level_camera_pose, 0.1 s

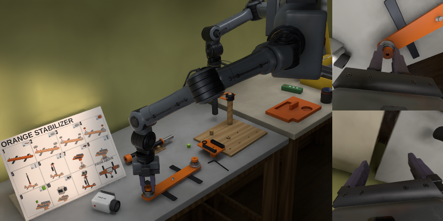R 189 945 2053, 0 100 0, -30 0 -96, 94. L -127 998 1331, 0 100 0, 100 0 1, 25. Base. Camera 1049, -3 46 89, 100 6 0
R547736763500600500470500404094 L468749583500600500600500501025 B500500500

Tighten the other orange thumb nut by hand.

L468749583500600500600500499036
